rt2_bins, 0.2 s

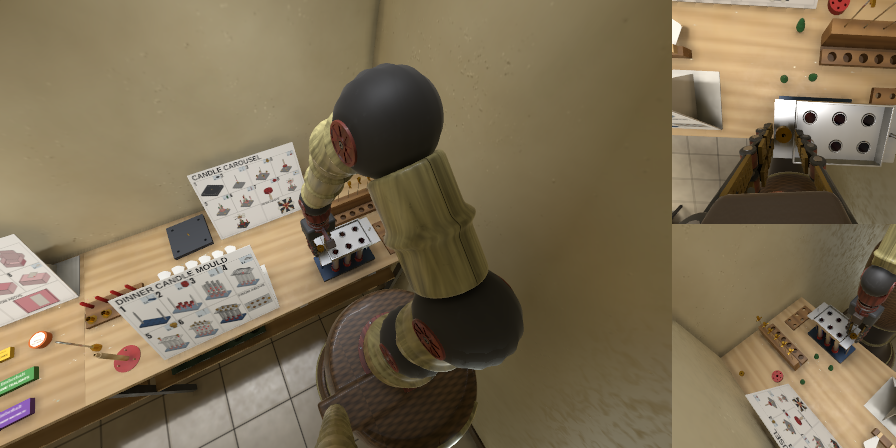R 415 41 1020, 1 0 -100, 9 -100 0, 34. Base. Camera 37 164 1853, 45 -22 -87, -43 -90 0

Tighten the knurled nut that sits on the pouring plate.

0 128 128 128 128 128 219 189 128 128 128
